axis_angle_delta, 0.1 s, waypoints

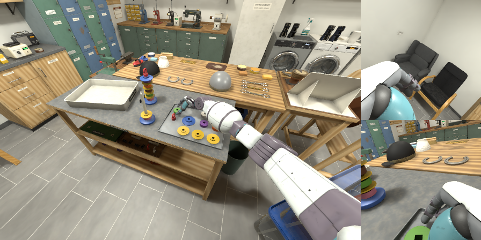R 941 -18 32, 5 67 -74, 100 -7 0, 42, tips 22 15 153, 22 100 155, 9 54 93. L 498 492 620, 70 49 -52, 58 -82 0, 119, tips 21 13 152, 30 -130 154, 6 -130 154. Base. Head -2 45. Camera 159 -3 688, 71 -3 -70, -4 -100 0

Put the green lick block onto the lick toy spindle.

right position: 0.0 0.0 -0.5; rotation: -0.34 0.04 -0.94 0.6; gripper: 3.9; thumb: 0.0 0.2 0.0; index: -0.1 -0.4 0.0; middle: 0.0 0.0 -0.1
left position: 0.0 0.0 0.0; rotation: -0.50 -0.33 -0.80 0.2
base: 0.0 0.0 0.1
